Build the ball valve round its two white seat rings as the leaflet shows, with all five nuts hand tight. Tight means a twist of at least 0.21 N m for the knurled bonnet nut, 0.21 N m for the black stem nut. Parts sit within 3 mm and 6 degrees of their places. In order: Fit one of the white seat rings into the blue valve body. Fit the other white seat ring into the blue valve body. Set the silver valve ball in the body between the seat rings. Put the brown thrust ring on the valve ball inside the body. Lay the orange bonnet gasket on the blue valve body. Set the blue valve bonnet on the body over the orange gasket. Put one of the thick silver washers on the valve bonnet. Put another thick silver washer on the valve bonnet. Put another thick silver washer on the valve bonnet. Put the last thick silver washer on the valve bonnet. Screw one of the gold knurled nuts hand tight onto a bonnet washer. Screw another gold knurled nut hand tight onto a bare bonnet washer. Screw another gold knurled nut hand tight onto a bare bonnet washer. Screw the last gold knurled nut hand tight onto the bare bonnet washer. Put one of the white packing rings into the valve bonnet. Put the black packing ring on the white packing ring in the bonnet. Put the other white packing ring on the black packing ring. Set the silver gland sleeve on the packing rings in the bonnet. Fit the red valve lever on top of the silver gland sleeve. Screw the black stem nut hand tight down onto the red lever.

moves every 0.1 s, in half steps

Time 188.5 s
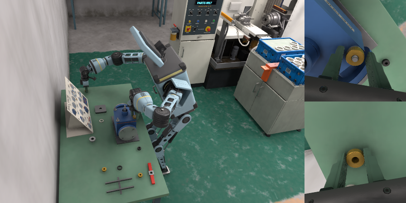C539 R378838683500600500528500404028e447765713 L496800564500600500583500444038e536735499

L500500500502398501500
L500498500502398501500
L500500500501404498500e497496501
L500500500500440500500
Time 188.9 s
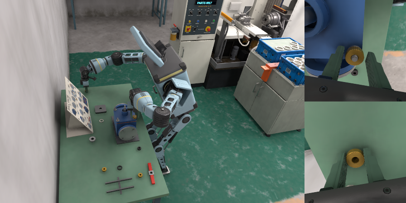C539 R378838683500600500528500404028e447765713 L496799564500600500599500513038e537735499

hold
L500500500500498500500
L500500500
L500500500500504500462
